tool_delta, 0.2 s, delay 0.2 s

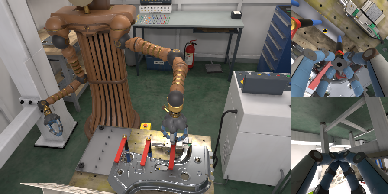R -767 1239 1143, 51 58 -64, 74 -67 -2, 6, tips 0 -14 178, 11 -2 179, 1 11 178, -10 -1 179. L 113 917 784, 0 100 0, 30 0 95, 35, tips 0 27 178, 27 -1 177, -1 -28 179, -27 0 178. Base. Camera 1233, -3 62 79, 100 5 0

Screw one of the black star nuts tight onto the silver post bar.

R500500500500500500494t500502499i496500498m500496498r504501498 L501500499501500587485t500490495i486500493m501518491r517499492 B500500500
